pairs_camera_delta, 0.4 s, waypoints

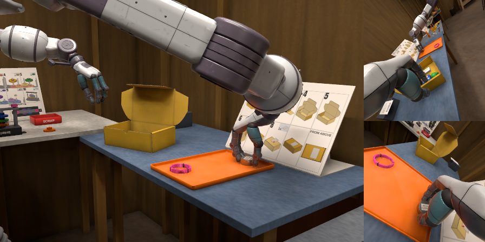R 213 121 1171, 3 98 21, -62 -14 77, 43, tips 22 23 153, 30 86 155, 6 87 155. L -361 -91 1485, 21 96 19, -83 7 55, 20, tips 21 -38 153, 30 -78 154, 6 -78 154. Base. Camera 362, 0 -98 -19

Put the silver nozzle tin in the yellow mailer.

R: position x=+0 y=-32 z=-6 rotation rx=-0.2 ry=+0.0 rz=-0.2 grip=-19 thumb thumb_x=+1 thumb_y=+16 thumb_z=-2 index index_x=+0 index_y=-9 index_z=-2 middle middle_x=+0 middle_y=-5 middle_z=-2 | L: position x=+0 y=+0 z=+0 grip=+1 thumb thumb_x=+0 thumb_y=+0 thumb_z=+0 index index_x=+0 index_y=+0 index_z=+0 middle middle_x=+0 middle_y=+0 middle_z=+0 | base forward=+0 left=+0 turn_left=+0.0
